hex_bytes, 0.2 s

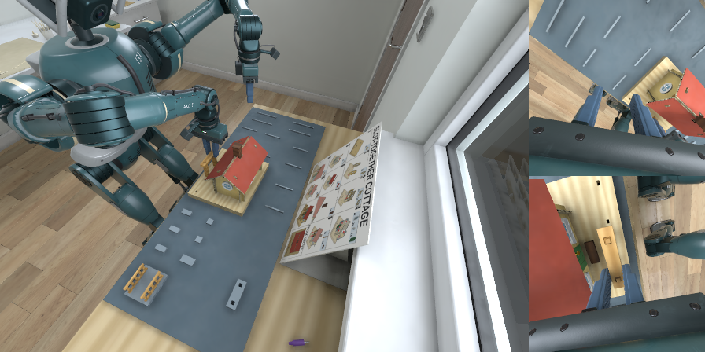R -152 574 589, -1 100 0, -93 -1 37, 18. L -29 448 751, 1 100 -1, 11 -2 -99, 42. Base. Camera 679, 4 76 65, 100 -5 0

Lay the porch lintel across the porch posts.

800800800800800800AC88008008008008008009EE800800800
